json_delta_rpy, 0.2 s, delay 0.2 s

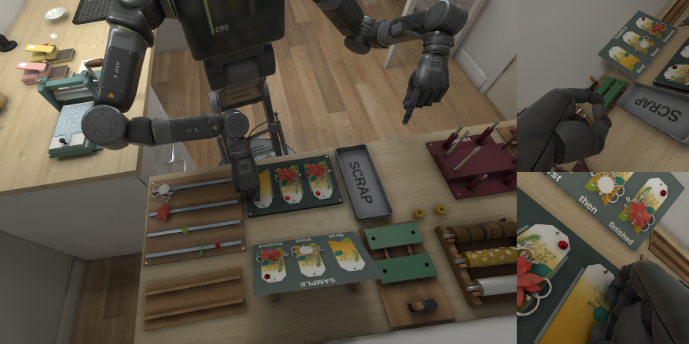R 406 -77 4, 0 1 -100, 99 -11 0, 16, tips 17 25 106, 17 69 107, 6 43 74, -10 41 65, -22 39 59. L 391 384 162, 23 -16 -96, -80 54 -28, 0, tips 33 -78 94, 29 -110 122, 6 -40 64, -10 -38 59, -22 -38 55. Base. Camera 786 -104 747, -50 6 -86, 28 96 -9

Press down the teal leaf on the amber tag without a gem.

{"right": {"position": {"x": -6.8, "y": 0.0, "z": 1.9}, "rotation": {"roll": -0.2, "pitch": 1.5, "yaw": 0.0}}}
